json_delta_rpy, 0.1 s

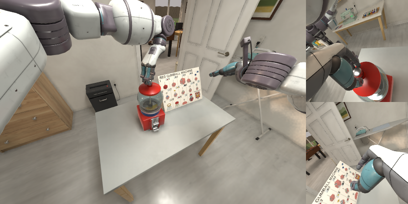R 720 -334 1142, 74 35 -57, 43 -90 0, 27, tips 21 25 153, 22 92 155, 9 54 93. L 736 17 1097, 1 0 -100, 92 -40 0, 37, tips 22 -29 153, 34 -86 154, 9 -87 154. Base. Head 0 41. Camera 227 -1 1377, 75 0 -66, 0 -100 0

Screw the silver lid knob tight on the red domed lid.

{"left": {"rotation": {"roll": -0.4, "pitch": 0.2, "yaw": 10.1}, "thumb": {"thumb_x": -1.2, "thumb_y": -0.4, "thumb_z": 0.0}}}
